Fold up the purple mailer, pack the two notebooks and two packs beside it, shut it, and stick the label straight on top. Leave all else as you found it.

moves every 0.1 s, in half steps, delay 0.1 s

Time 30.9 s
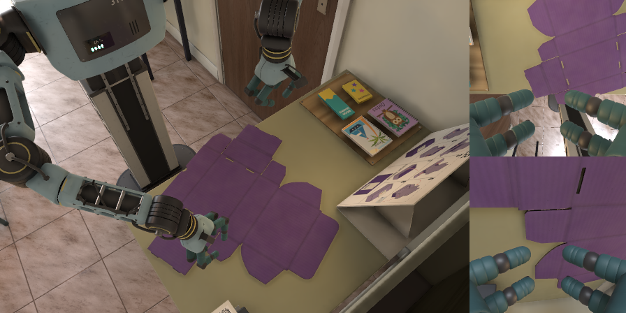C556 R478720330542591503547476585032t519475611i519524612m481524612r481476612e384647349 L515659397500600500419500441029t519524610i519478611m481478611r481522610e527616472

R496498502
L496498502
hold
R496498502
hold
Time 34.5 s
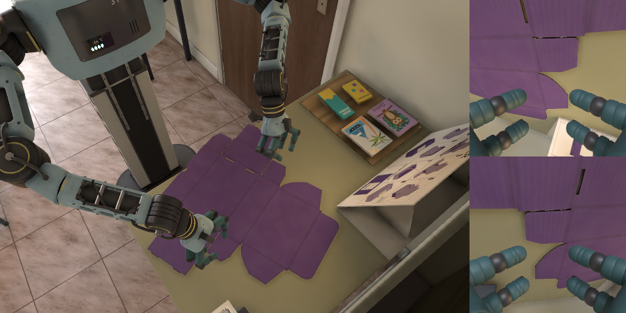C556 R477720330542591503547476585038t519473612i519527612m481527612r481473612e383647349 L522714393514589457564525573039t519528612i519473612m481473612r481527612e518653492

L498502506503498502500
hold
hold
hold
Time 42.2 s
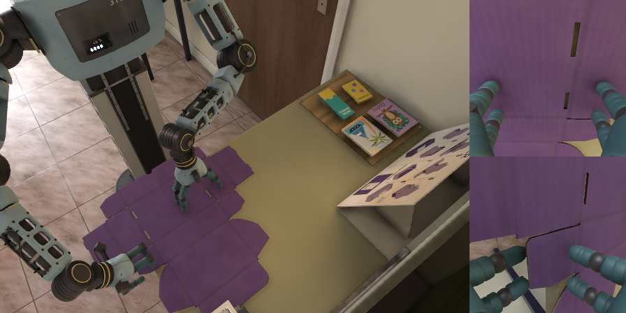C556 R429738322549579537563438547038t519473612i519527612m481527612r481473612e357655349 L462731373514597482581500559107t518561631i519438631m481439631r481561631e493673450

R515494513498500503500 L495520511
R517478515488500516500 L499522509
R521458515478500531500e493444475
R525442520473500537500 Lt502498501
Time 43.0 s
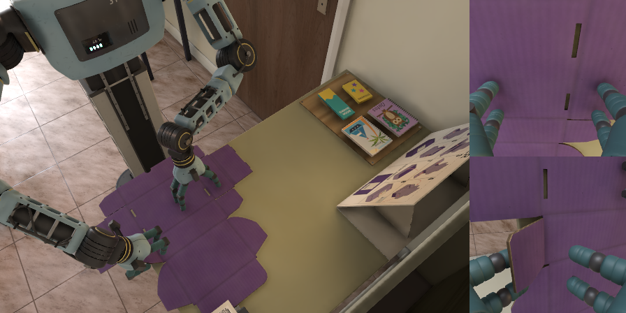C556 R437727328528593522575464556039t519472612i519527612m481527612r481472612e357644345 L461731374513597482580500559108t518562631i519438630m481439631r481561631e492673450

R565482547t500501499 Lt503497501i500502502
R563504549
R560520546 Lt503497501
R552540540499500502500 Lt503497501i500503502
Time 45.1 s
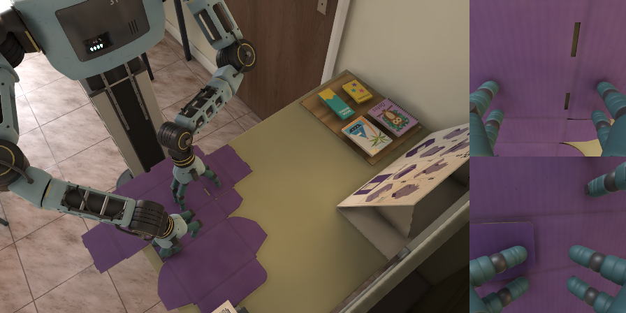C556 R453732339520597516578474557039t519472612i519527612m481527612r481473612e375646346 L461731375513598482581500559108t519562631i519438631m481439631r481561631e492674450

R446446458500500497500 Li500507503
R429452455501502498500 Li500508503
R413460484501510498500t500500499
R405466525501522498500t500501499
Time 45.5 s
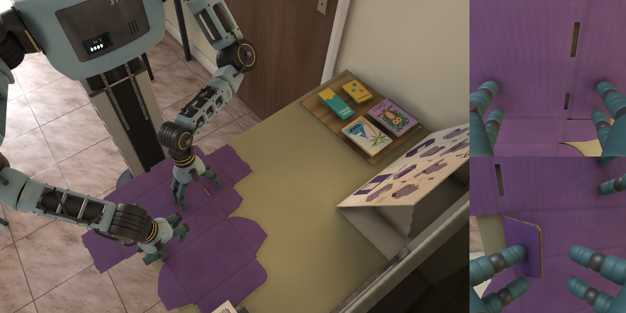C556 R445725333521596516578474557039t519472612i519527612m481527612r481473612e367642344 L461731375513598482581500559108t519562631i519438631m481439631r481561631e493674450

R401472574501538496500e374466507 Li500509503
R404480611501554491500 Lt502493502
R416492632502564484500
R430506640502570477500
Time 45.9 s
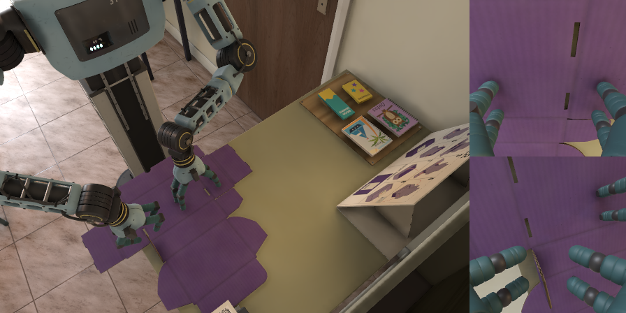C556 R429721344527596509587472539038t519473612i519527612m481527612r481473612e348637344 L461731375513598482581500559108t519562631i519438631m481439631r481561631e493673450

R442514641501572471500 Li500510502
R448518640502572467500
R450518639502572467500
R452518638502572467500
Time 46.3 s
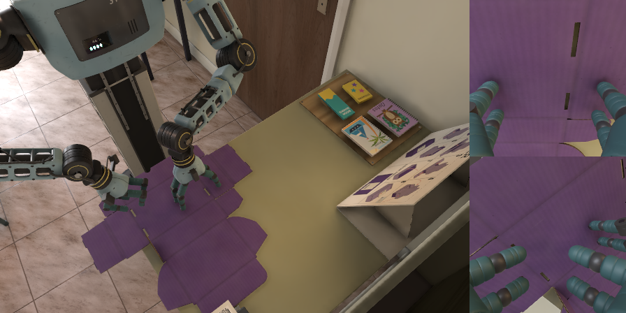C556 R419724365541591495591459504038t519473612i519527612m481527612r481473612e331639351 L461731375513598482581500559108t519562631i519438631m481439631r481561631e492673450

R454522635500572466500 Lt502492502i500510503
R458528625500570466500e487582555 Li500511503
R471554595500554473500
R487574555501536481500
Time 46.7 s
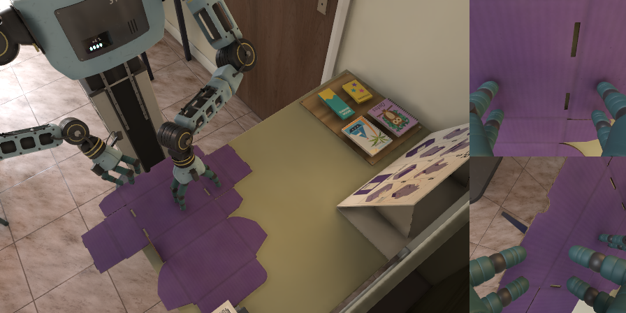C556 R411728386551583477578444470038t519473612i519527612m481527612r481473612e325650360 L461731375513598482581500559108t519562631i519438630m481439631r481561631e492673450

R513566502 Lt502491502
R534538463 Li500512504
R536492454502502507500
R529458464508500516500
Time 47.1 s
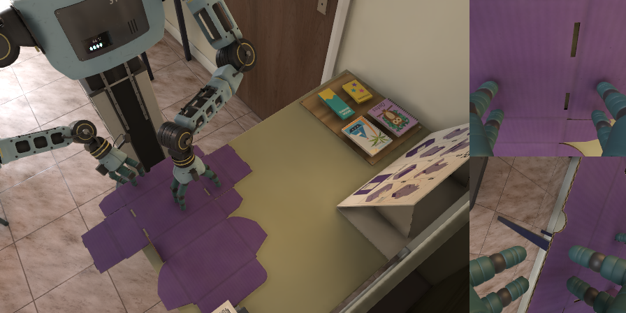C556 R413737386553580472570440462038t519473612i519527612m481527612r481473612e328658364 L461731375513598482581500559108t519562631i519437631m481439631r481561631e492673450

R523436472514500525500 Lt501491503i500513504
R524432473516500529500e529470460
R530434465514498528500e535470459
R536444457511498523500e538474461 Li500514503
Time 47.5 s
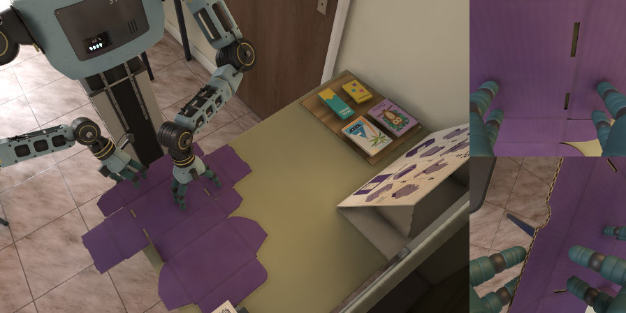C556 R417729382542588477577452457038t519473612i519527612m481527612r481470614e331655359 L461731375513597482581500559108t519562631i519438631m481439631r481561631e492673450

R542456449507498515500r500503497
R547470443506498509500r500504497
R549486439r500504496
R544498443502498504500r500504496 Lt501490503
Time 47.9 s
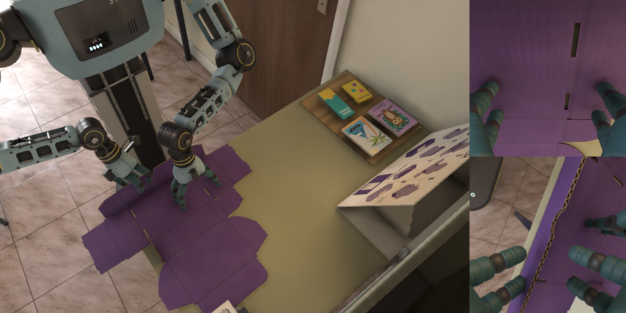C556 R422723374535592482580460456038t519473612i519527612m481527612r481471613e336652354 L461731375513597482580500560108t519562631i519438631m481439631r481561631e492674450

R507500470r500504496
R463496500498500499500r500504496 Li500514504
R425502512497500498500
R404512509496500495500 Lt501489503i500515504
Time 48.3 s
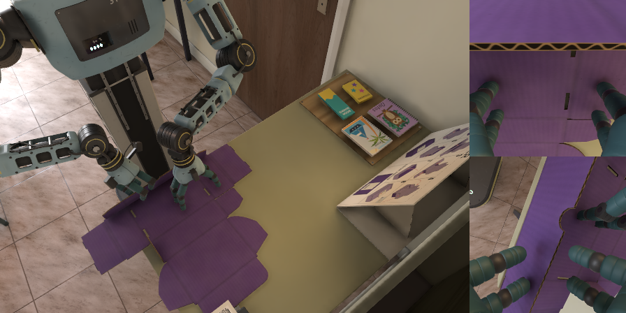C556 R422722370534592482581461456038t519473612i519527612m481527612r481474610e337650353 L461731375513598482580500560107t519562631i519438631m481439631r481561631e492674450

R399526493 L501522506
R405536480498498496500r500500501
R431530482r500499501 Li500516503
Rr500498502
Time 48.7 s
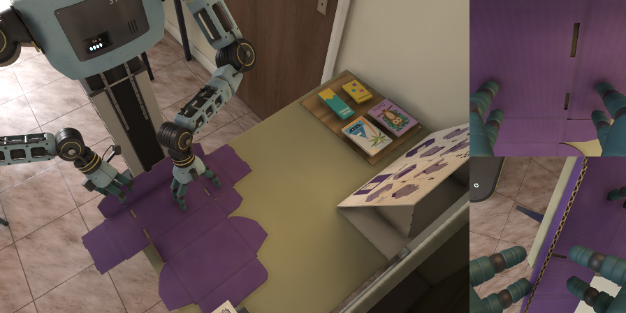C556 R407726369537591481580458456038t519473612i519527612m481527612r481475610e323643358 L461731375513598482580500560107t519562631i519438631m481439631r481561631e492674450

hold
hold
Rr500499501
Li500516504
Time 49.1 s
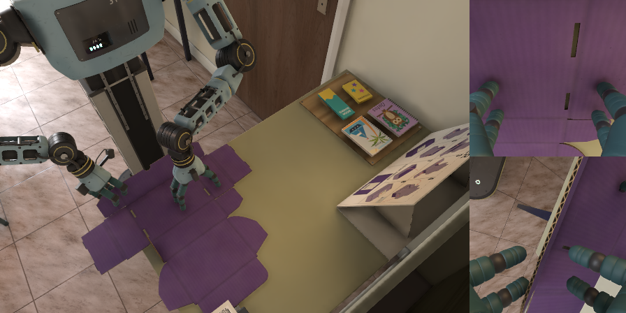C556 R404728368537591481580458457038t519473612i519527612m481527612r481473611e320640359 L461731375513598482580500560107t519562631i519438631m481439631r481561631e492674450

R501502498500498503500 Lt502488503
R495516489504486515500
R488530479510472530500 Li500517504
R483538473514460542500
R484536468517456545500
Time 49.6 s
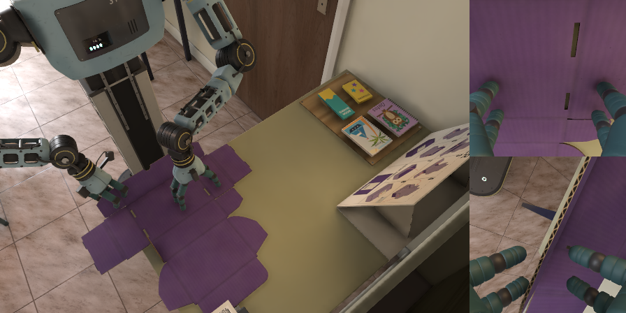C556 R403730366532593484585464461038t519473612i519527612m481527612r481473612e321641358 L461731375513598482580500559107t519562631i519438631m481439631r481561631e492674450

R493514462514462532500e537498473
R507488456507472518500 Lt501487502
R523468458502472504500
R537460463501464496500 Li500518504
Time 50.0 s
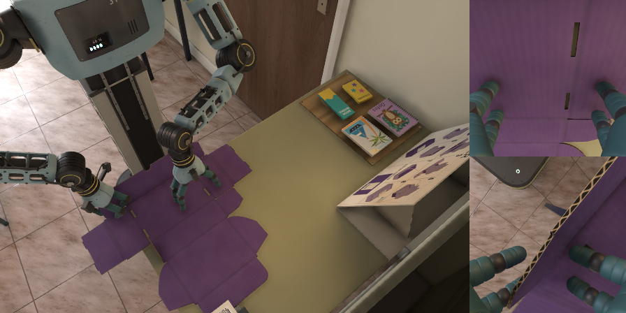C556 R401734361516599497596484479038t519473612i519527612m481527612r481473612e327641354 L461731375513598482581500559107t519562631i519438631m481439631r481561631e492674450

R549460474500456490500 Lt501487503
R557462482501452488500
R561466498499452487500
R565470510501452488500 Li500519504
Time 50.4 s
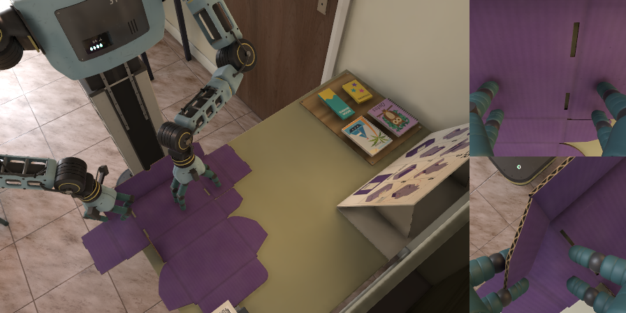C556 R407728356519598501598481500039t519472612i519527612m481527612r481472612e329639352 L461731375513598482580500559107t519562630i519438631m481439631r481561631e492674450

R563476526501452488500
R559482538503452490500 Lt501487504
R553490549503452490500
R548496557504454488500 Li500520504
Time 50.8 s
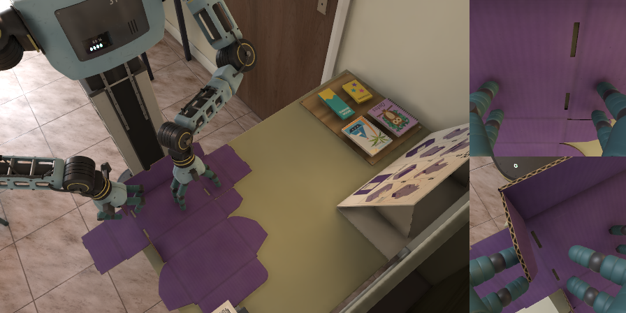C556 R417723359524597507593475525039t519472612i519527612m481527612r481472612e334640350 L461731375513598482581500559107t519562630i519438631m481439631r481561631e492674450

R538504563505454489500 Lt500486504
R528512567505456489500e530512492
R518522567505464494500
R508526563504474495500
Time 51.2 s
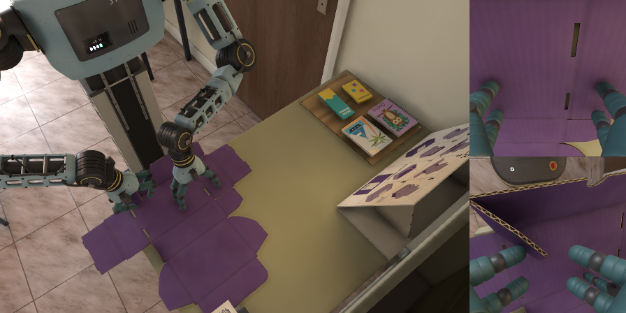C556 R424724368527595516582468548038t519473612i519527612m481527612r481472612e339643348 L461731375513598482580500560107t518562631i519438631m481439631r481561631e492674450

R503524547502484497500
R501514526501494498500
R499494487500506500500
R499478454498516503500 Li500520505
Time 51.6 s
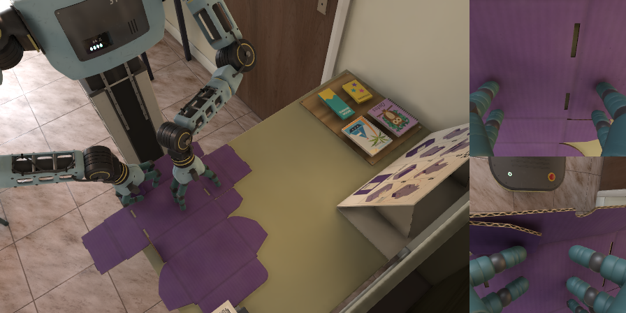C556 R425727376527594521575466557038t519473612i519527612m481527612r481472612e342645348 L461731375513598483580500560107t518562631i519438631m481439631r481561631e492674450

R488472432497532508500 Lt501485503
R478476422496544509500 Li500521505
R462486423495554511500 Li500521504
R455496430495554511500
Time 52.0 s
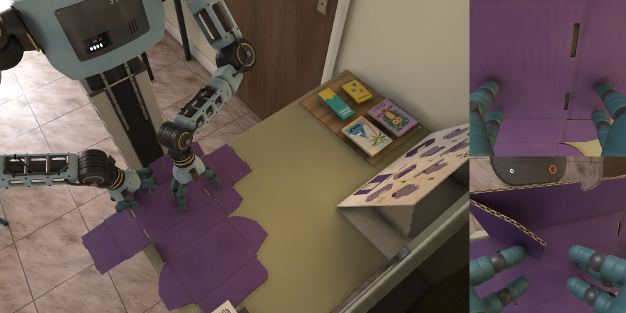C556 R423724367527595516583469546038t519473611i519527612m481527612r481472612e339642348 L461731375513598482580500560107t518561631i519438631m481439631r481561631e492674450

R462500450496540509500
hold
R491500491498510503500
R498500499
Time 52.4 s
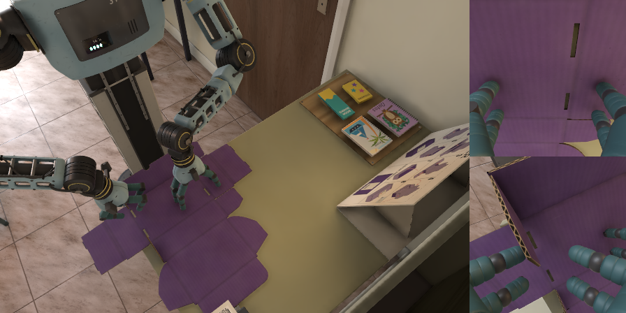C556 R417723358525597507593474525038t519473611i519527612m481527612r481472612e334640350 L461731375513598482580500560107t518561631i519438631m481439631r481561631e492674450

Lt502485503i500522504
Li500522503
hold
R502496501t500493505i500507505m500507505r500493505
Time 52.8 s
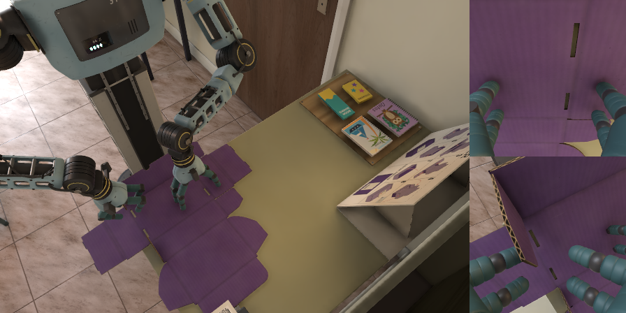C556 R417723358525597506594475524038t519473611i519527612m481527612r481472612e333639350 L461731375513598482580500559107t519561631i519438631m481439631r481561631e492674450

R499478504t500485516i500520519m500520519r500480519
R496454509t500474518i500527518m500527518r500474518 Lt501485503
R492438511t500480513i500521513m500521513r500479513
R493430517499498502500i500513504m500513504r500487504 Li500522504
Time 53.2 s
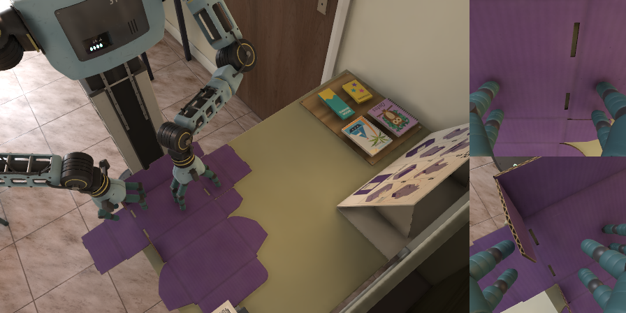C556 R416719358525597506594475524079t519453628i519548629m481548629r481452629e333638350 L461731375513598482581500559107t519561631i519438631m481439631r481561631e492674450

R495436534495490504500t500495501
R498448558489480509500
R503464581482470514500
R505478598480464517500e563518474 Lt501484503
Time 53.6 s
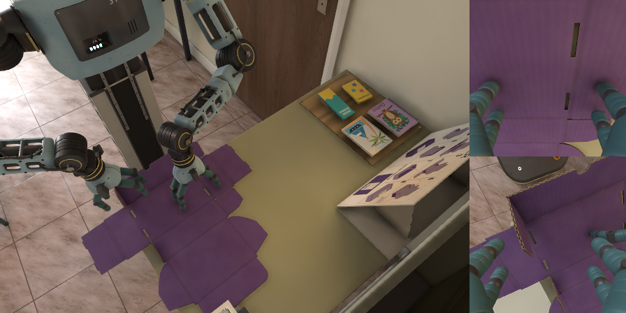C556 R415709364522598504593478531095t519445631i519556631m481556631r481444631e330635351 L461731375513598482580500559107t519562631i519439631m481439631r481561631e492674450

R508486605476460520500 Li500523504
R506492604474460518500
R504512590478464516500
R503536571482472511500
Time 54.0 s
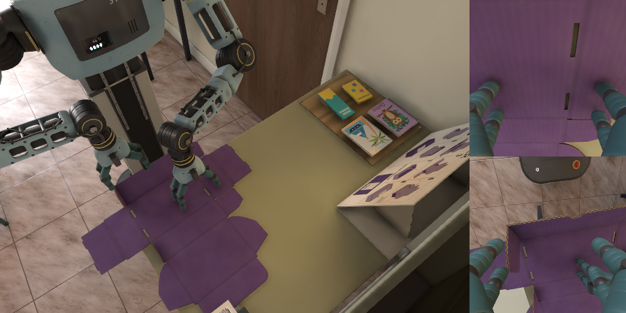C556 R416707380512599494585493552096t519444631i519556631m481556631r481444631e342639346 L461731375513598482581500559106t519561631i519439631m481439631r481561631e492673450

R501562543488482506500
R501576518492492501500
R502582504491496496500 Li500523505
R505578494490498493500
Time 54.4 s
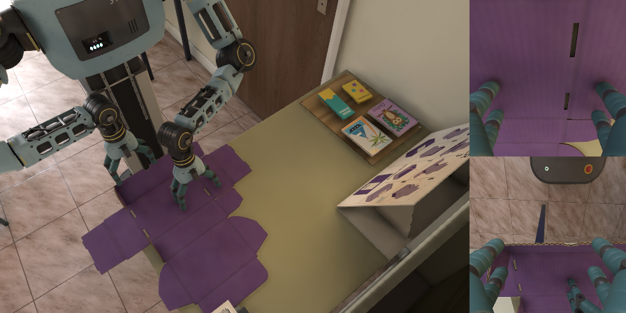C556 R416717387509599488580500560096t519444631i519556631m481556631r481444631e352647346 L461731375513598482581500559106t519561631i519439631m481439631r481561631e492673450

R515560483495500496500 Lt501485504
R522542469503500502500
R528528461513500509500
R531524458519500514500 Li500523504
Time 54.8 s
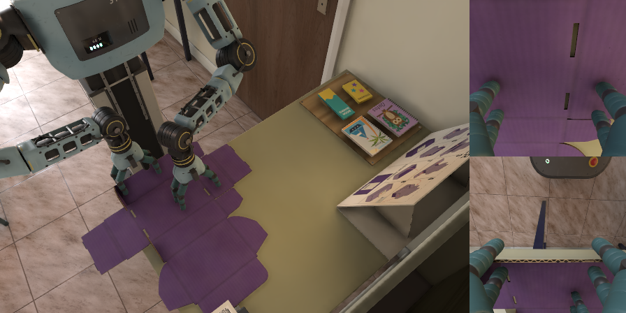C556 R418726384510599486580500560096t519444631i519556631m481556631r481444631e354651348 L461731375513598482581500559106t519561631i519439631m481439631r481561631e492673450

R530524462527500520500i500500501e530488490
R525526469529500521500t500499501e533492492
R517530480524500518500
R510532490
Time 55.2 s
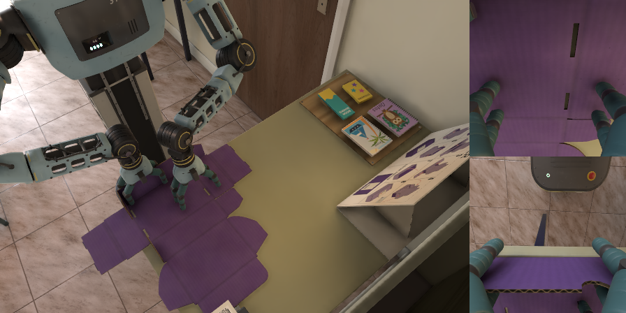C556 R422730378499600500579500561097t519443631i519557631m481556631r481444631e358649347 L461731375513598482581500559106t519561631i519439631m481439631r481561631e492674450

R505524496i500499500
Rt500501500m500500501 Lt501486503i500523503
R501518498r500501501
hold
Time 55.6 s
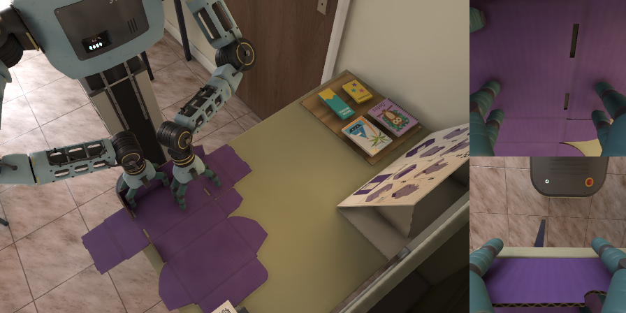C556 R423732378498600504580500561096t519443631i519556631m481555630r481442630e360650347 L461731375513597482580500559105t518561631i519439631m481439631r481561631e492673450

Rm500501501r500502502
Rr500503502
L502518504t501487501i500517501m500506500r500494500
L502496504t501487500i500515500m500512500r500488500
Rm500502501 L502468504i500513500r500488500
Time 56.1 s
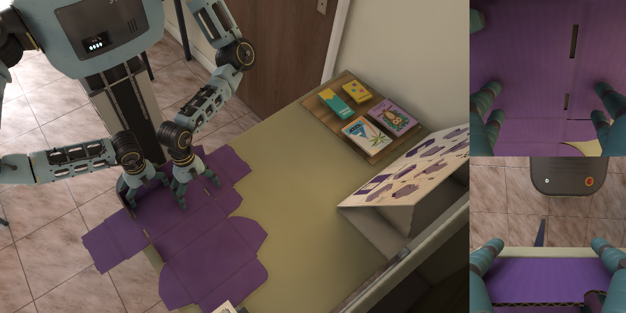C556 R423732378498600503580500561095t519444631i519556631m481555631r481442631e359650347 L460731375513597482581500559101t518559631i519441631m481442631r481559631e492674450

Rr500504502 L502444507498500503500t500488500i500513500m500511500r500488500e523486502
L505426514497500508500t500489492i500511490m500511495r500488494e531484512
Ri500501499 L506432536494502518500t500488487i500513486m500511490r500488488e542488541
Rt500500499r500504501 L507446555492502529500t500484482i500516482m500515484r500483482
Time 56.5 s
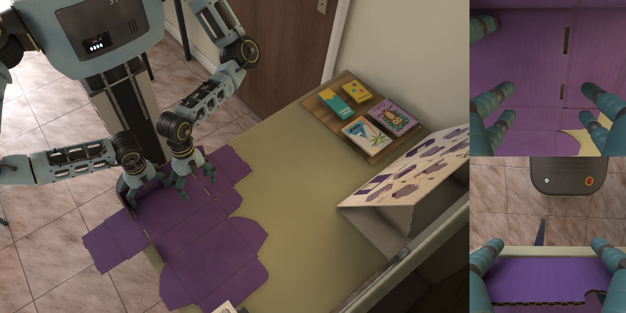C556 R423732378498600503580500561095t519444631i519556631m481556631r481443631e359650347 L461722377511598481581503559067t519542628i519458628m481456630r481544629e495672451

Rm500502500 L508464570490504537500t500488487i500512487m500515484r500486485
Rr500504501 L508476580489504542500t500498499i500504498m500507498r500494498
L509482586490504545500t500491496i500516493m500517493r500484494
L508484587490504545500t500498499i500502499m500501499r500498499
